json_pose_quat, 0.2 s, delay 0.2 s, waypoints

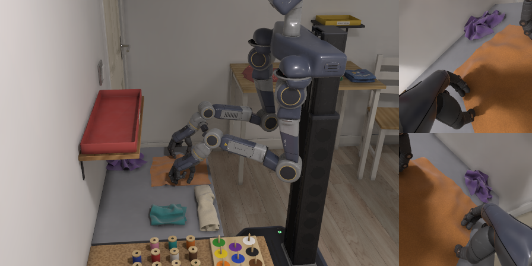R 444 -133 16, 4 0 -100, 99 10 4, 40, tips 15 18 124, 23 73 125, 6 73 125, -10 40 66, -21 39 60. L 447 80 16, 4 -1 -100, -99 11 -4, 34, tips 15 -23 124, 23 -73 125, 6 -72 125, -10 -40 66, -22 -39 59. Base. Camera 524 1514 942, -9 -89 -44, -100 10 0
{"right": {"position": [0.444, -0.133, 0.016], "rotation": [0.012, 0.672, 0.741, 0.014], "gripper": 0.040, "thumb": [0.015, 0.018, 0.124], "index": [0.023, 0.073, 0.125], "middle": [0.006, 0.073, 0.125], "ring": [-0.010, 0.040, 0.066], "little": [-0.021, 0.039, 0.060]}, "left": {"position": [0.447, 0.080, 0.016], "rotation": [0.015, -0.667, 0.745, -0.017], "gripper": 0.034, "thumb": [0.015, -0.023, 0.124], "index": [0.023, -0.073, 0.125], "middle": [0.006, -0.072, 0.125], "ring": [-0.010, -0.040, 0.066], "little": [-0.022, -0.039, 0.059]}, "base": [0.000, 0.000, 0.000]}

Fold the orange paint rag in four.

{"right": {"position": [0.444, -0.133, 0.011], "rotation": [0.014, 0.670, 0.742, 0.017], "gripper": 0.027, "thumb": [0.015, 0.025, 0.123], "index": [0.023, 0.070, 0.125], "middle": [0.006, 0.070, 0.124], "ring": [-0.010, 0.040, 0.065], "little": [-0.021, 0.039, 0.058]}, "left": {"position": [0.446, 0.081, 0.010], "rotation": [0.013, -0.666, 0.746, -0.017], "gripper": 0.021, "thumb": [0.016, -0.032, 0.122], "index": [0.023, -0.070, 0.124], "middle": [0.006, -0.069, 0.124], "ring": [-0.010, -0.040, 0.063], "little": [-0.021, -0.039, 0.057]}}
